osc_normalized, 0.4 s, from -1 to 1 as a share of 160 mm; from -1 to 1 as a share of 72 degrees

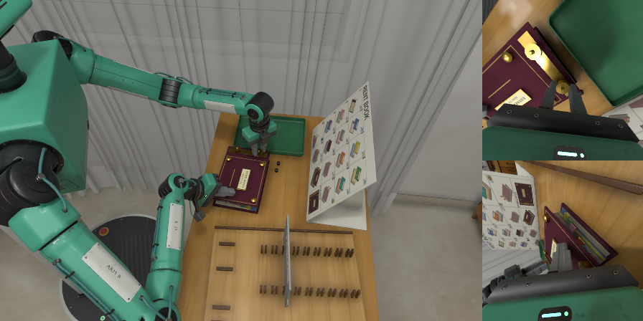R 522 -110 65, 81 11 -57, -56 -8 -82, 0. L 658 32 76, 0 0 -100, 96 29 0, 25. Base. Camera 436 -737 1014, 12 61 -78, 97 -23 -3

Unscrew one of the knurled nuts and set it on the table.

[0.000, 0.000, 0.000, 0.000, 0.000, 0.000, 1.00, 0.000, 0.005, 0.028, 0.001, 0.001, 0.021, 0.99, 0.000, 0.000, 0.000]
